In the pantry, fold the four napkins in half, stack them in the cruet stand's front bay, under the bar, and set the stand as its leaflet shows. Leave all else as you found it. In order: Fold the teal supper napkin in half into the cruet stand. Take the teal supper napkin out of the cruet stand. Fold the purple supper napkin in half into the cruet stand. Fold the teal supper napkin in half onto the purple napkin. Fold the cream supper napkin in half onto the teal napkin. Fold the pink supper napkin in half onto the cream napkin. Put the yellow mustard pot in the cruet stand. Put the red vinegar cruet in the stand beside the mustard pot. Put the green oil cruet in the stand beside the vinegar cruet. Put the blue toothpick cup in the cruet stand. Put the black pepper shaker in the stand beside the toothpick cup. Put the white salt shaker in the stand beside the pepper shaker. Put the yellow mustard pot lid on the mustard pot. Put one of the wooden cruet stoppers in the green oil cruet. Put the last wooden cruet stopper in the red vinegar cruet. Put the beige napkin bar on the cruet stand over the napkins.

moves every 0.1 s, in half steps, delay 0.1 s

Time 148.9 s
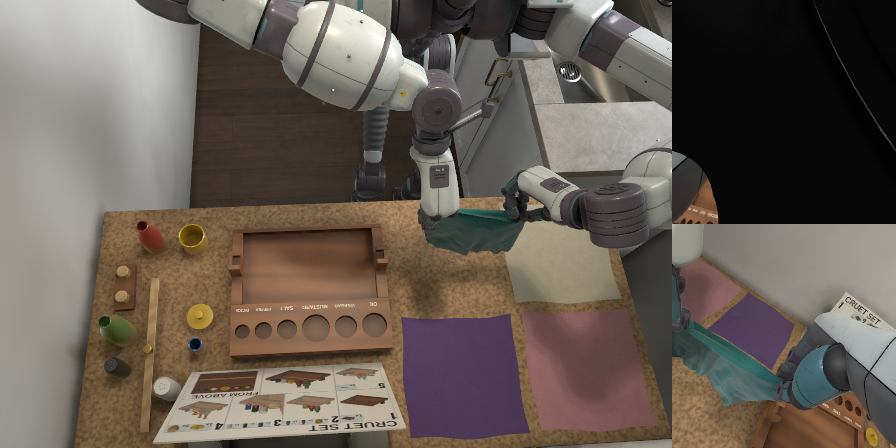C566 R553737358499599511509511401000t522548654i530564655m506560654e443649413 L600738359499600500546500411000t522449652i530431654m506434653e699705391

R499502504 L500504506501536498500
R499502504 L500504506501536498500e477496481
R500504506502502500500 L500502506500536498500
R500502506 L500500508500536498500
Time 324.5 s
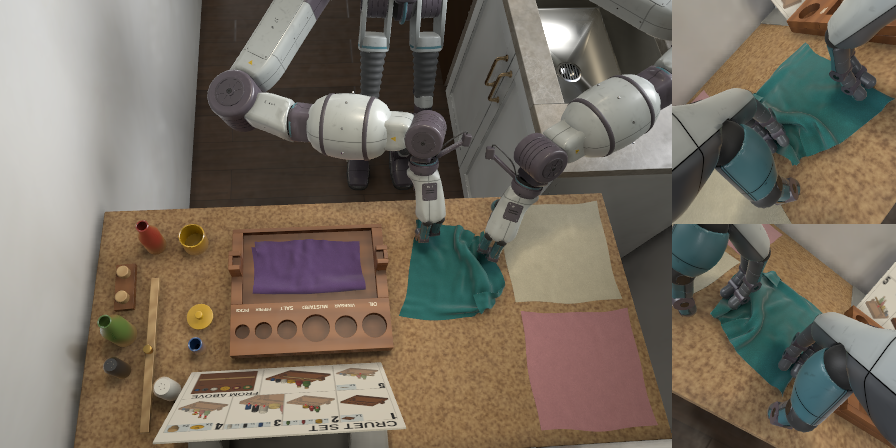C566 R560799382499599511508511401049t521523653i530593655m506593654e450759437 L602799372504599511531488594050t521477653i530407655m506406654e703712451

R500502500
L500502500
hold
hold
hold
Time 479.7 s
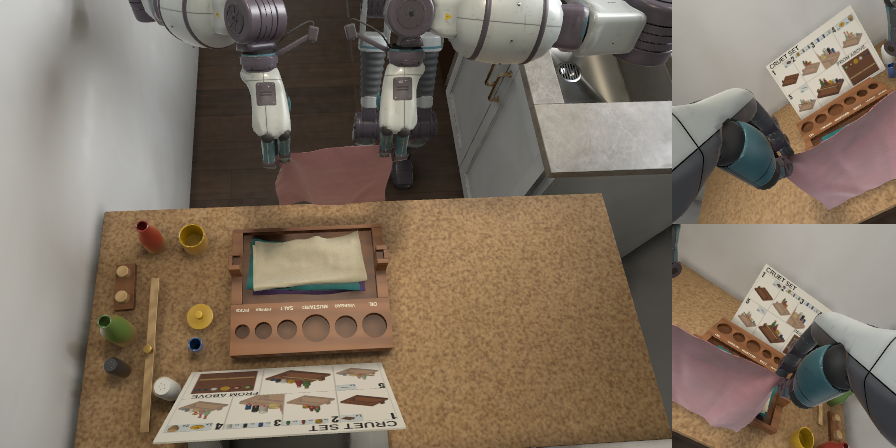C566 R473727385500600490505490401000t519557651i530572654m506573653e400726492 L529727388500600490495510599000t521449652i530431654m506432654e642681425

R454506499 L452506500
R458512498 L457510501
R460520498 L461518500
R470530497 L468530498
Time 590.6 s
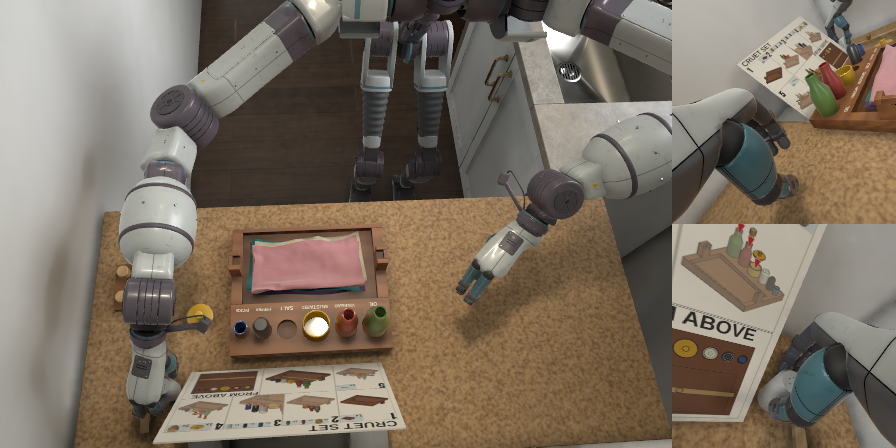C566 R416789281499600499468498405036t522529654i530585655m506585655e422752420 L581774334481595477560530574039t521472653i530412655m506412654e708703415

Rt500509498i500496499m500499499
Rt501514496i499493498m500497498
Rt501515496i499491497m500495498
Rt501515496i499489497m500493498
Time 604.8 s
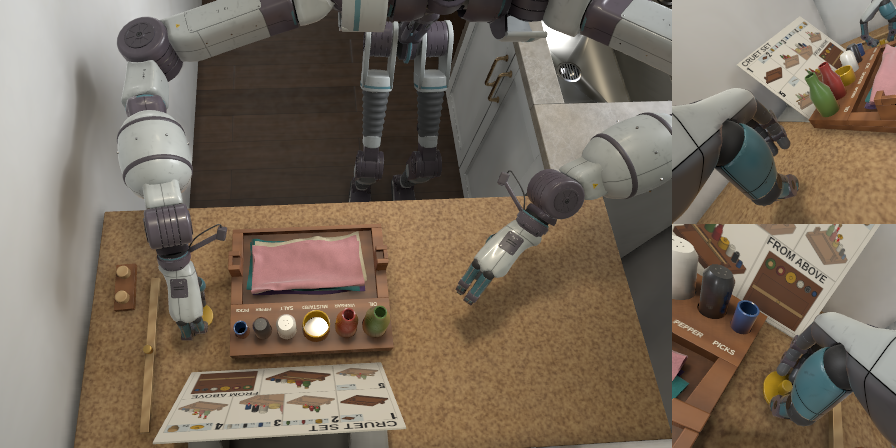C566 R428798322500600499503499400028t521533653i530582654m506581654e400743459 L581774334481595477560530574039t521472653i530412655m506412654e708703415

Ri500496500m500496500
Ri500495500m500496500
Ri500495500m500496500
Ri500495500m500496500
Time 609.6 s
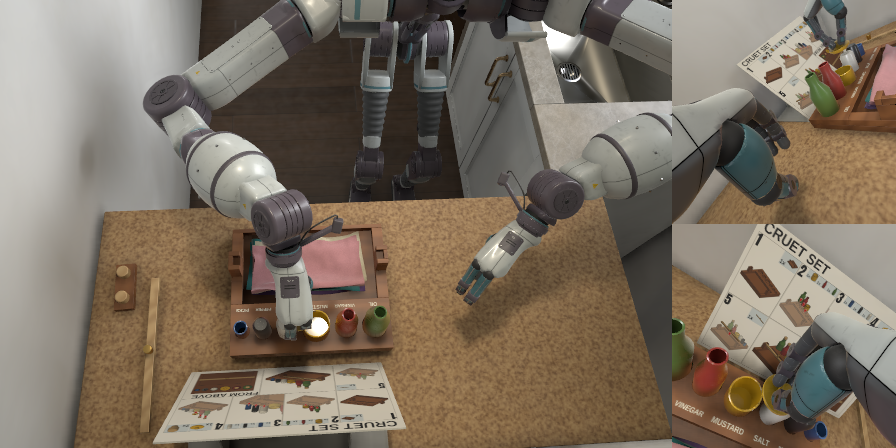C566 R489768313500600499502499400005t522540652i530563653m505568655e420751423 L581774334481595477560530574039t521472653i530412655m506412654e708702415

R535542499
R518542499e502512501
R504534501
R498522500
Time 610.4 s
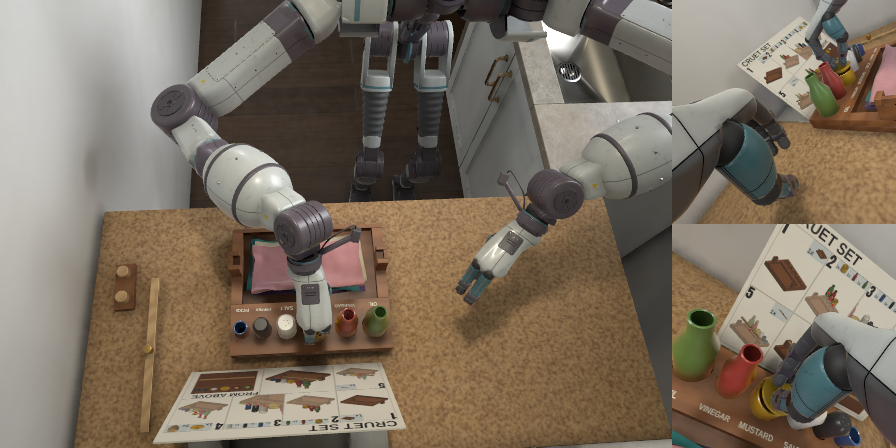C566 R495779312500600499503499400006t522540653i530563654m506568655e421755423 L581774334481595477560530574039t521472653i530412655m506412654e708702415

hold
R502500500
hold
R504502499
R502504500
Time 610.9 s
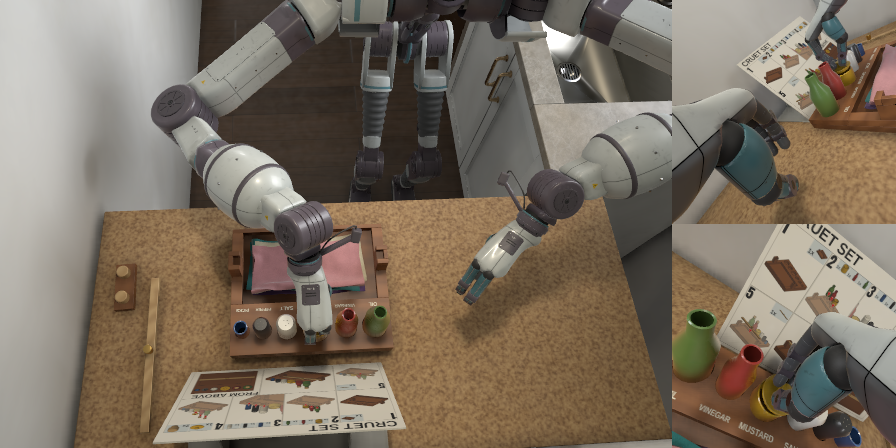C566 R495779312500600499503499400006t522540653i530563654m506568655e422755422 L581774334481595477560530574039t521472653i530412655m506412654e708702415

R500506500
R498506500
R500504500
R500504500
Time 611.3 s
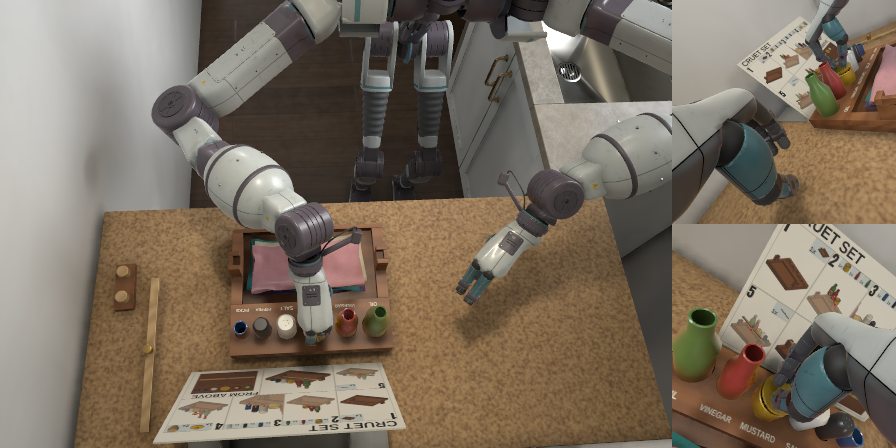C566 R495780312500600499503499400006t522540653i530563654m506568655e422756423 L581774334481595477560530574039t521472653i530412655m506412654e708702415

R500504500
R500506500
R500504500
R500504500
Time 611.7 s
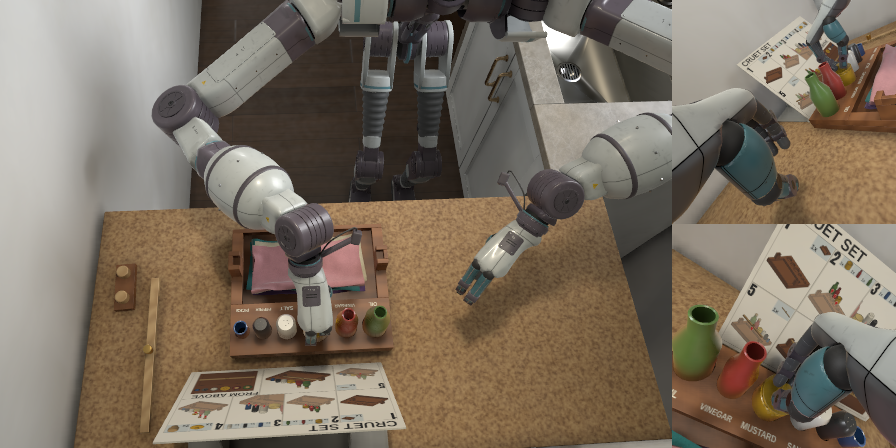C566 R496781312500600499503499400006t522540653i530563654m506568655e422756423 L581774334481595477560530574039t521472653i530412655m506412654e708702415

R500504500
R500506500
hold
hold
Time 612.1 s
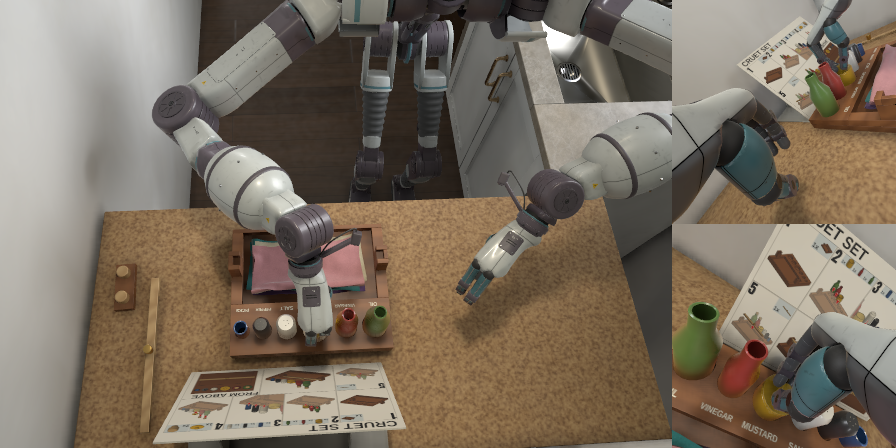C566 R496782312500600499503499400006t522540653i530563654m506568655e422756423 L581774334481595477560530574039t521472653i530412655m506412654e708702415

R500500500
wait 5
R500500498t499504499i500499500m500496498
Rt500501500i500499500m500499500
Rt500499500i500501500m500501500
hold
Rt500499500i500502500m500501500
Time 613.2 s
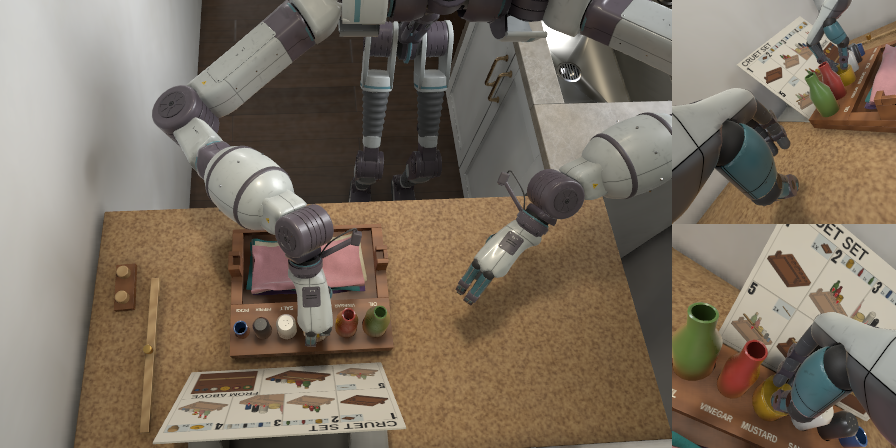C566 R495782312500600499503499400008t522538653i530564654m506569655e422756423 L581774334481595477560530574039t521472653i530412655m506412654e708702415

Rt500499500i500502500m500501500
Rt500495500i500506500m500506500
Rt499490500i500515500m501512499
Rt499486500i500518501m500516499
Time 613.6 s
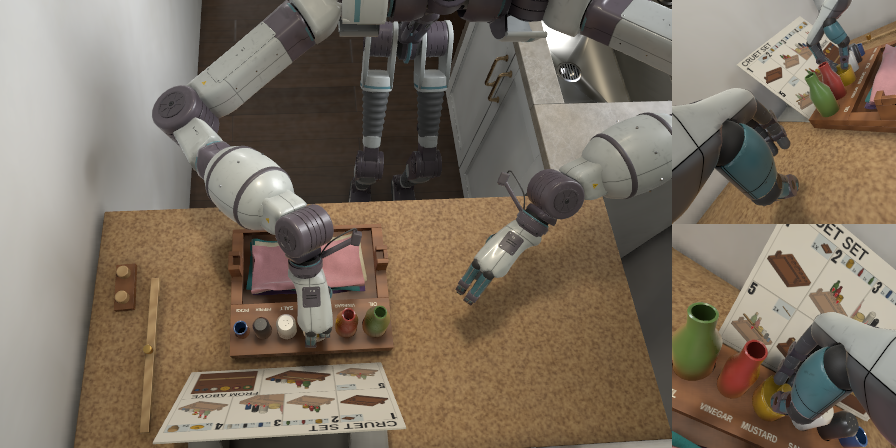C566 R495782312500600499503499400019t522534653i530571654m506575655e422756423 L581774334481595477560530574039t521472653i530412655m506412654e708702415

Rt499483500i500517501m500514500
Rt500489500i500513501m500511501
Rt500497500i500507500m500506500
Rt500502500
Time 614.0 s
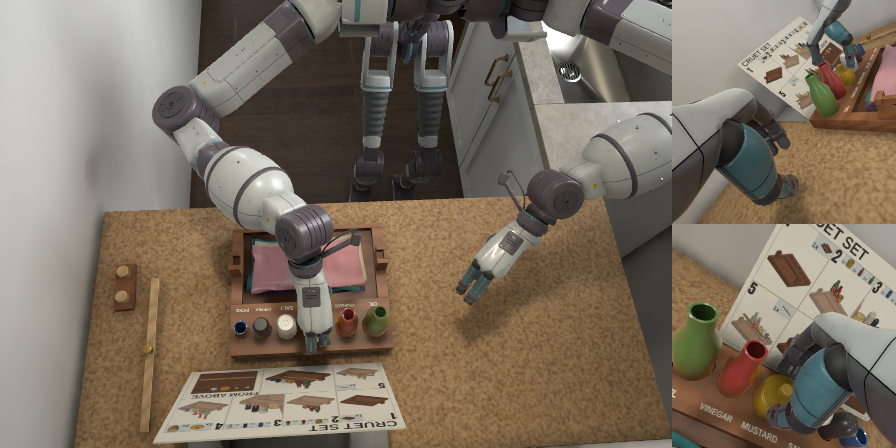C566 R495782312500600499503499400051t521519653i530590655m506591655e422756423 L581774334481595477560530574039t521472653i530412655m506412654e708702415

Rt500504500
Rt500504500
hold
Rt500502500
hold
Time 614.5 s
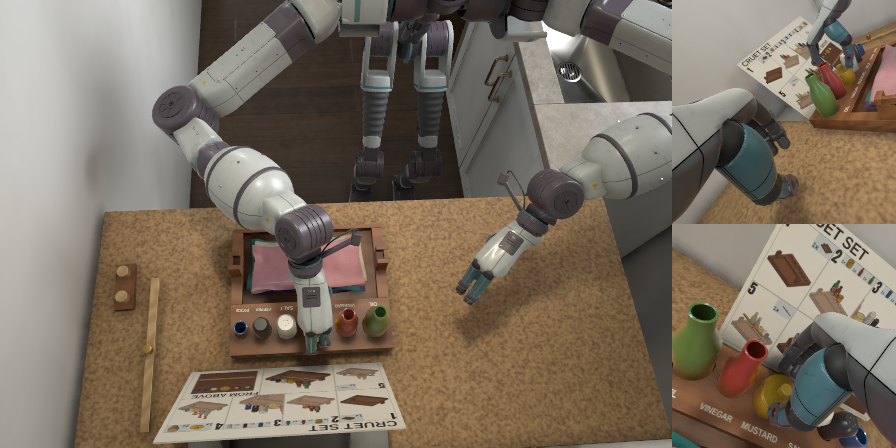C566 R495782312500600499503499400047t521524653i530591655m506592654e422756423 L581774334481595477560530574039t521472653i530412655m506412654e708702415

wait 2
R500492500
R500482502
R500470502
R497460503
R481454505500502500500
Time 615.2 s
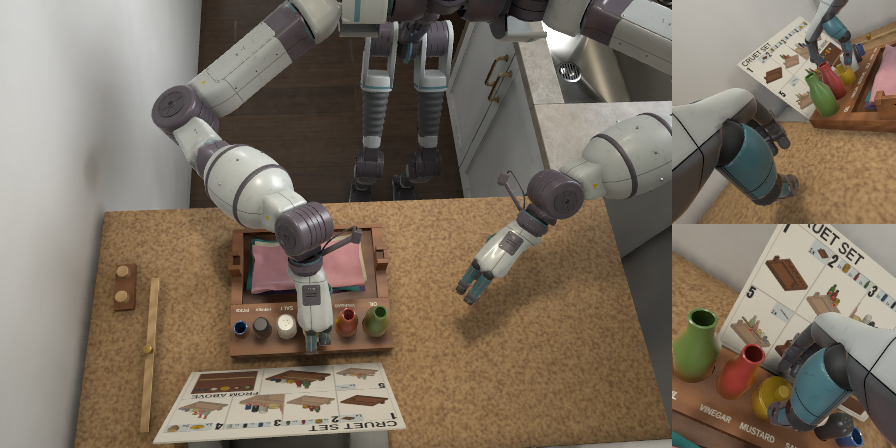C566 R495777312500600498502498400047t521524653i530591655m506592654e422754422 L581774334481595477560530574039t521472653i530412655m506412654e708702415

R461456510
R441470511500504500500
R430486509502506500500
R423494507502510500500
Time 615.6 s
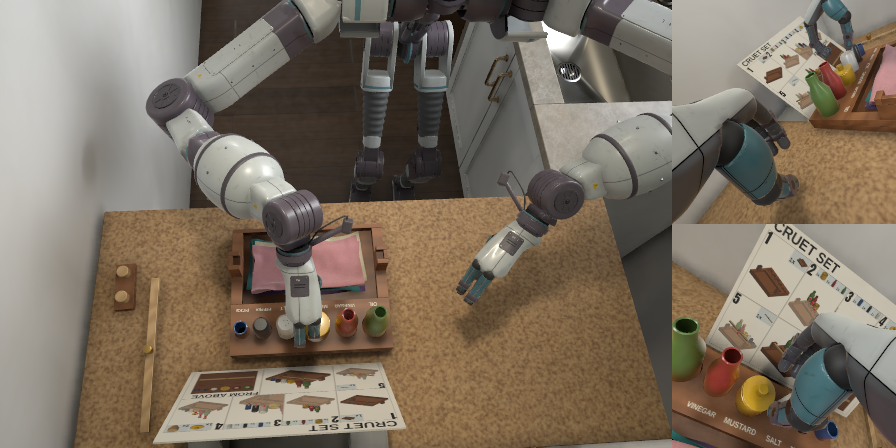C566 R486770314500600498500498400047t521524653i530591655m506592654e417751427 L581774334481595477560530574039t521472653i530412655m506412654e708703415

R423498505500510500500e469480541
R423500507500508500500e470480543
R424498509500508500500e470482545
R424500511500510500500e473482542
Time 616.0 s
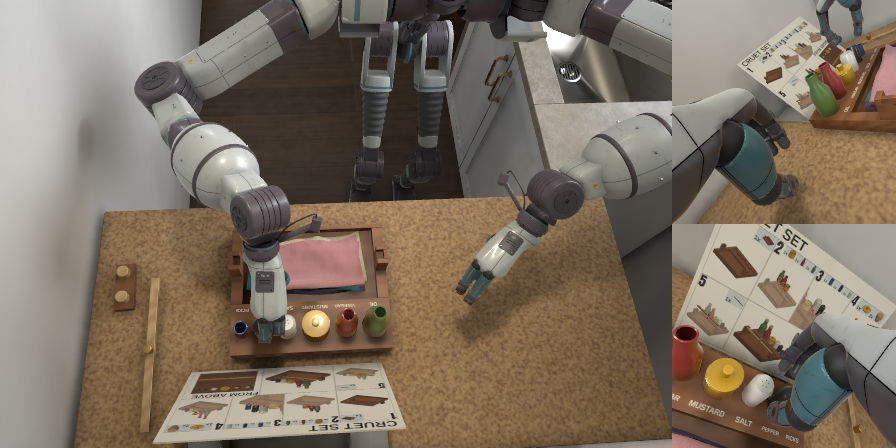C566 R470769316500600499494499400047t521524653i530591655m506592654e411747436 L581774334481595477560530574039t521472653i530412655m506412654e708703415

R422502511500512500500
R422506511500512500500
R425510513500512500500
R425512515500512500500
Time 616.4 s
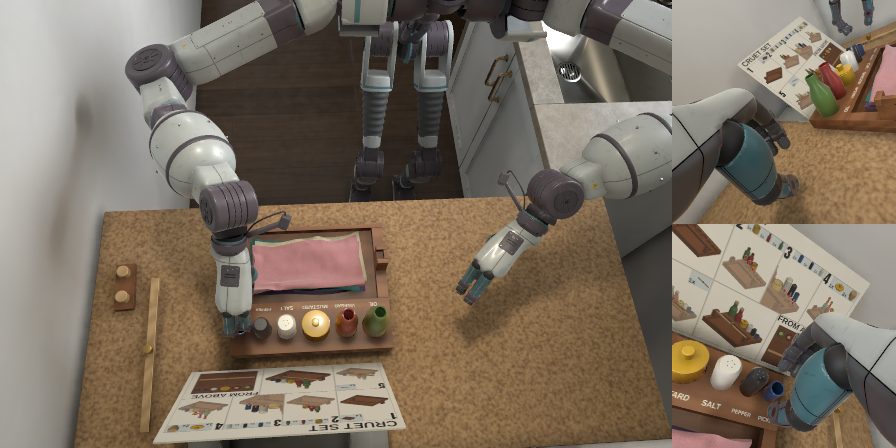C566 R454770319500600499486499401047t521524653i530591655m506592654e405744445 L581774334481595477560530574039t521472653i530412655m506412654e708703415

R425510515500512500500
R425512515500514500500
R425514515500514500500
R425518515500512500500
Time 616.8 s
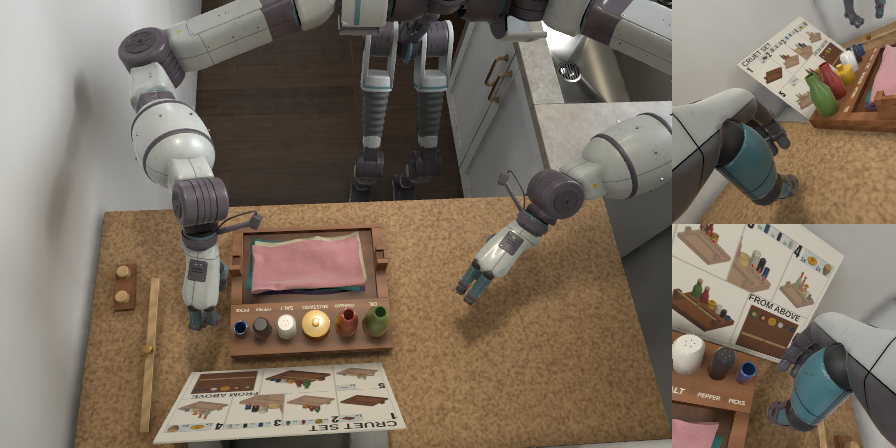C566 R439772322500600499476499403047t521524653i530591655m506592654e402740454 L581774334481595477560530574039t521472653i530412655m506412654e708703415

R427516514500512500500e485476537
R425516515500512502500
R425516513500512500500
R427516512500512500500
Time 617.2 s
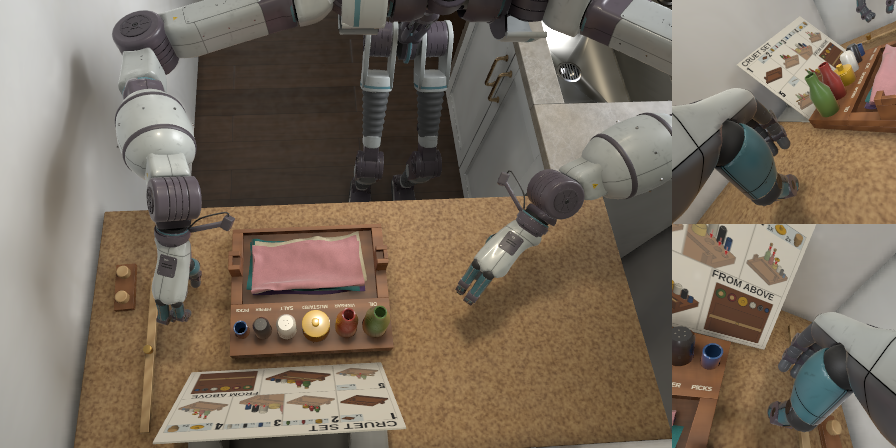C566 R423775325500600499468499405047t521524653i530591655m506592654e399736461 L581774334481595477560530574039t521472653i530412655m506412654e708703415

R424514511500512500500
R426514510500510500500
R424516511500510500500
R424516511500510502500
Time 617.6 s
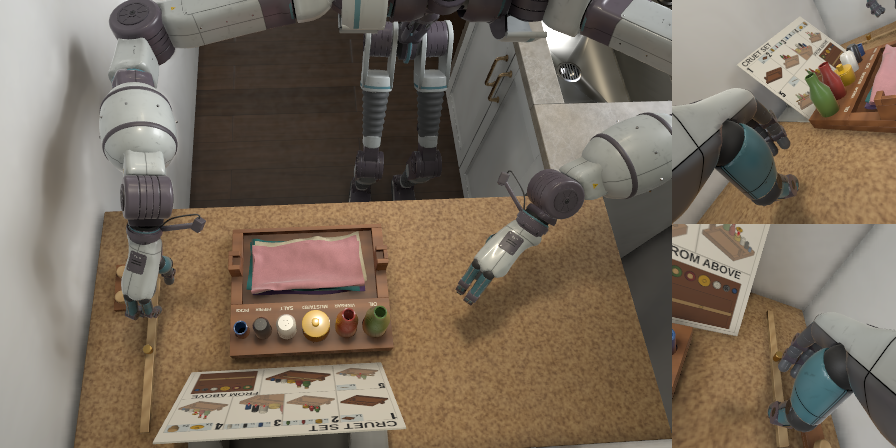C566 R407778328500600499461499408047t521524653i530591655m506592654e397733466 L581774334481595477560530574039t521472653i530412655m506412654e708703415

R426518510500510502500
R428522510500508500500
R432526509498506500500
R446532507
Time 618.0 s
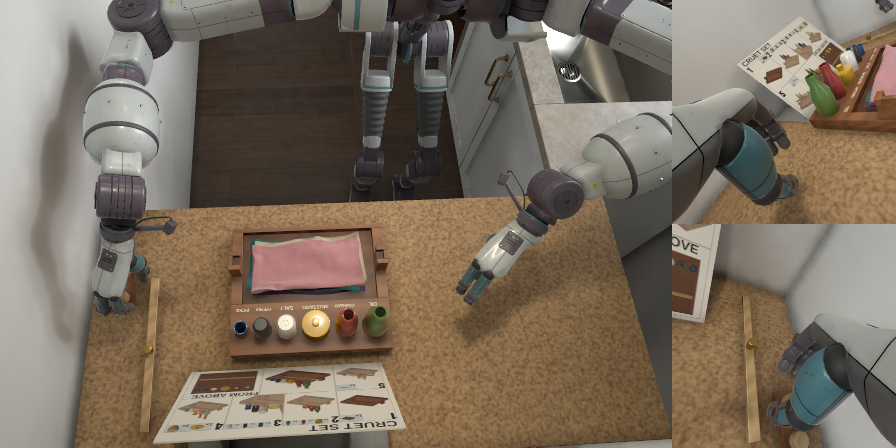C566 R392782330500600499455499411047t521524653i530591655m506592654e396732469 L581774334481595477560530574039t521472653i530412655m506412654e708703415

R462534505
R478528503
R488520503500502500500
R494508501
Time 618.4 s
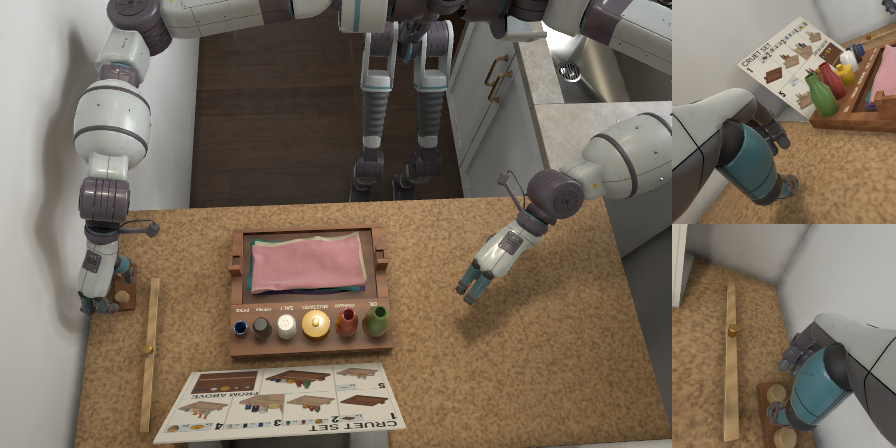C566 R385789331500600499454499411047t521524653i530591655m506592654e396732470 L581774334481595477560530574039t521472653i530412655m506412654e708703415

hold
R500500500
hold
R500502500
R500506500
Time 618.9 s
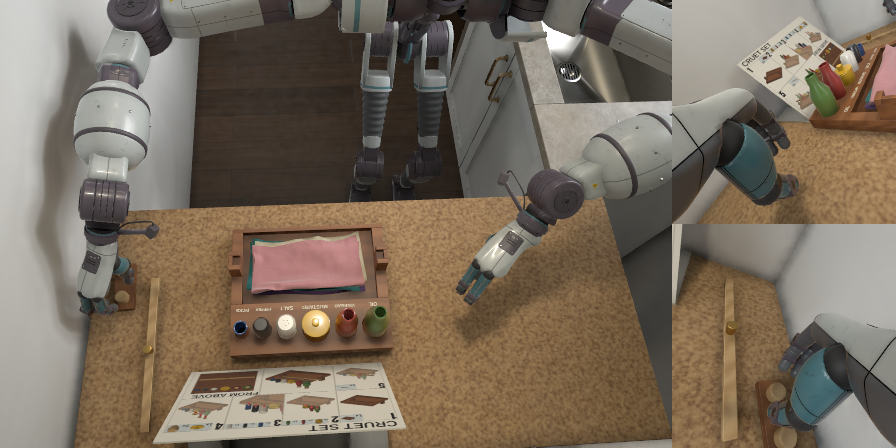C566 R384789332500600499454499411047t521524653i530591655m506592654e396732470 L581774334481595477560530574039t521472653i530412655m506412654e708703415

R500510500
R500512500
R500512500
R500512500
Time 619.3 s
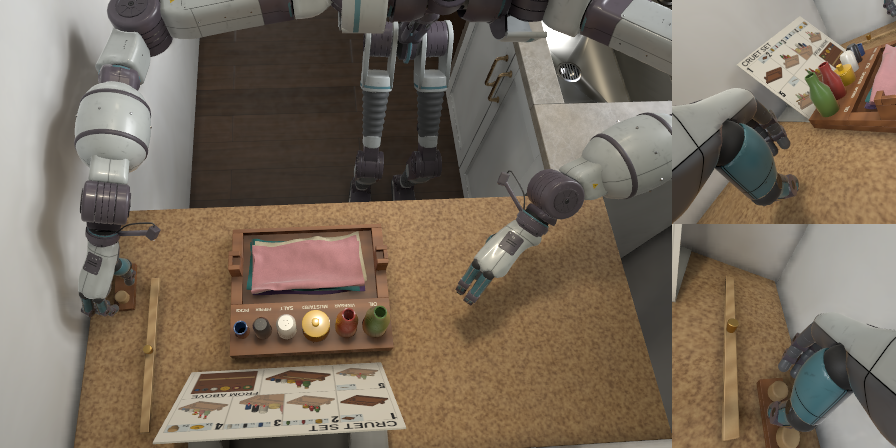C566 R384791332500600499454499411047t521524653i530591655m506592654e396732470 L581774334481595477560530574039t521472653i530412655m506412654e708703415

R500512500
R500512500
R500512500
R500512500
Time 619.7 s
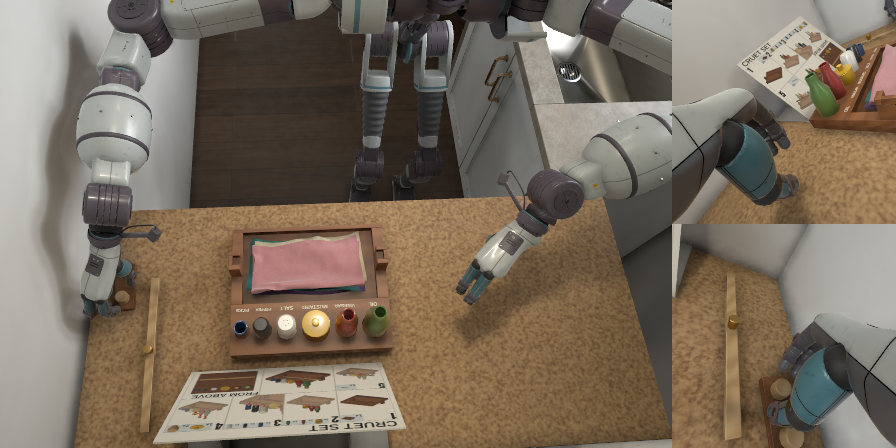C566 R384794332500600499454499411047t521524653i530591655m506592654e396733470 L581774334481595477560530574039t521472653i530412655m506412654e708703415

R500512500
R500510500
R500508500
R500506500
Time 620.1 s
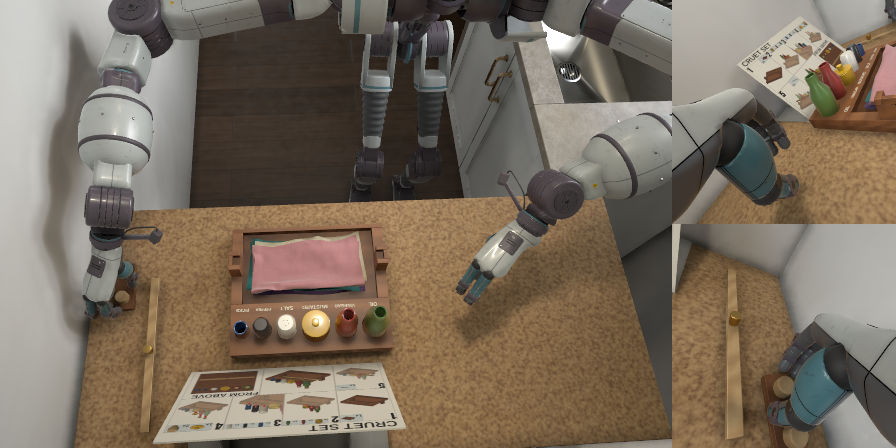C566 R384796332500600499454499411047t521524653i530591655m506592654e396733470 L581774334481595477560530574039t521472653i530412655m506412654e708703415

R500506500
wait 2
Rt500503500i500497500m500497500
Rt500504500i500495500m500495500
Ri500495500
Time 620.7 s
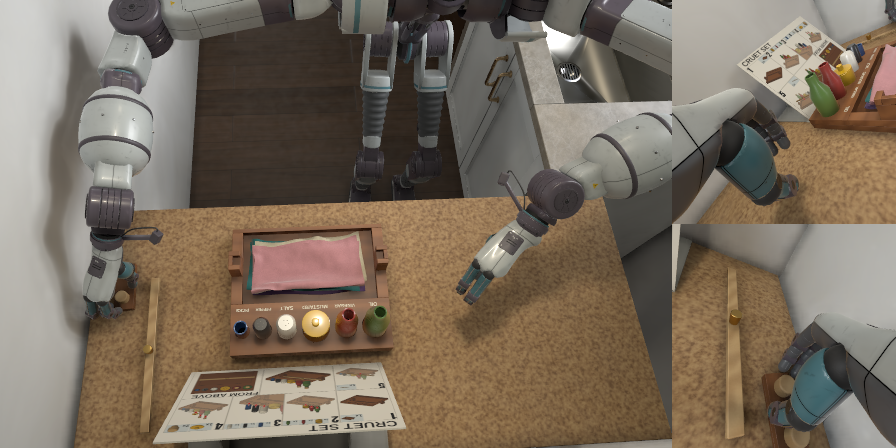C566 R384797332500600499454499411045t521525653i530589655m506590654e396734470 L581774334481595477560530574039t521472653i530412655m506412654e708703415

Rt500504500i500495500m500495500
Rt500504500i500495500m500496500
Rt500504500i500495500m500496500
Rt500505500i500495500m500496500
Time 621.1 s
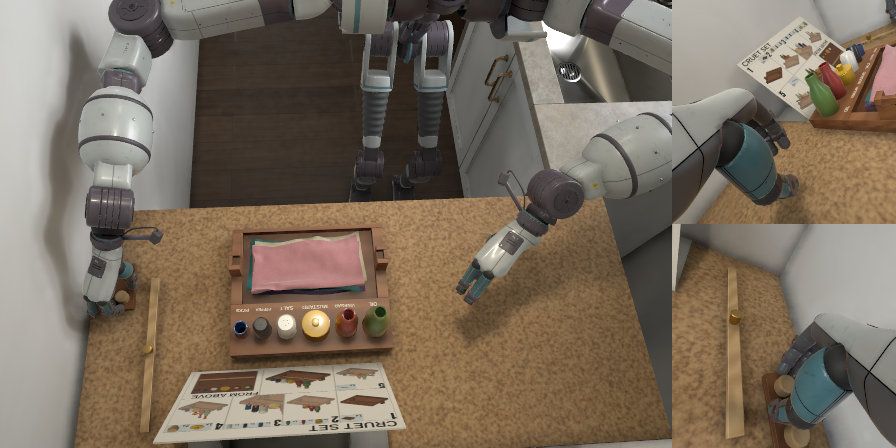C566 R384796332500600499454499411035t521528653i530583655m506584654e397734470 L581774334481595477560530574039t521472653i530412655m506412654e708703415

Rt500505500i500495500m500496500
Rt500505500i500495500m500496500
Rt500506500i500495500m500495500
Rt500506500i500500499m500495500
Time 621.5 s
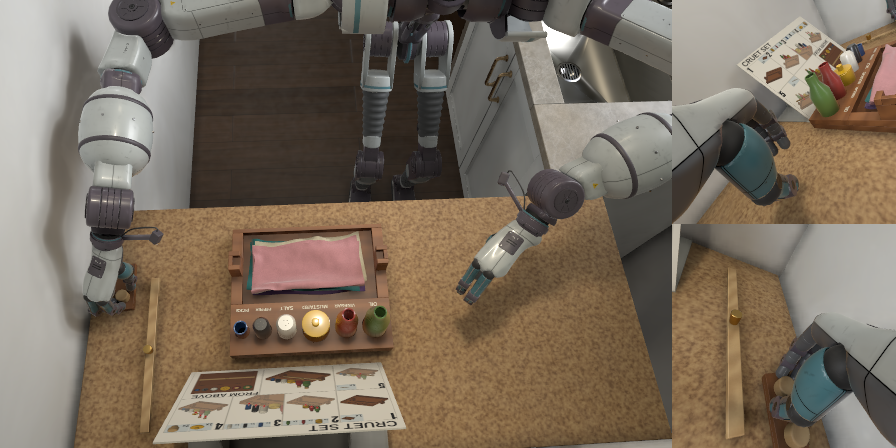C566 R384796332500600499454499411026t521532653i530577655m506579654e397734470 L581774334481595477560530574039t521472653i530412655m506412654e708703415

Rt500506500i500501500m500495500
Rt500503500m499500500
Rt501508498i500494499m500499499
Rt501514496i500489497m500496498
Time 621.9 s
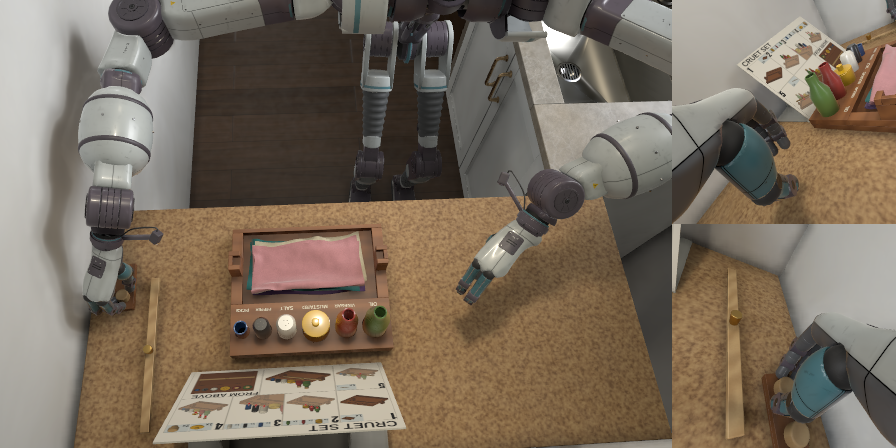C566 R384796332500600499454499411022t521535654i530578655m505577655e397734470 L581774334481595477560530574039t521472653i530412655m506412654e708703415

Rt502519494i500486496m501493497
hold
Rt502518495i499487496m501493498
hold
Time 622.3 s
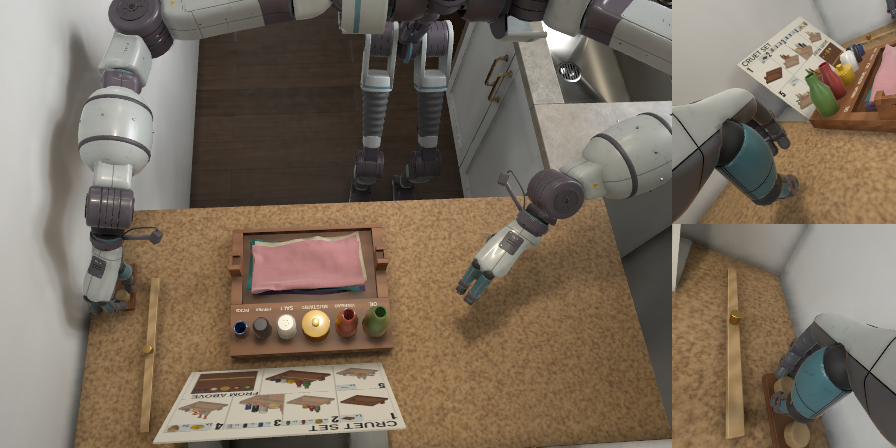C566 R384796332500600499454499411018t521537653i531575655m506576654e397734470 L581774334481595477560530574039t521472653i530412655m506412654e708703415

hold
hold
R500498500
R500494500
